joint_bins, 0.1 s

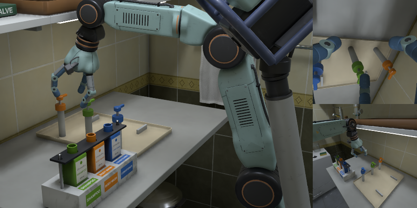R joints 17 -4 76 1 75 26, 496 -132 1049, 30 -14 -94, 70 -64 32, 75, tips 0 -45 147, 39 23 146, -40 23 147. Torso joints 21. Base. Camera 207 1044 1428, 5 -95 -32, -100 -5 0

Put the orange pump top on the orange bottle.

135 129 133 131 112 128 135 128 128 128 128 128 128 128 128 128 128 128 128 128
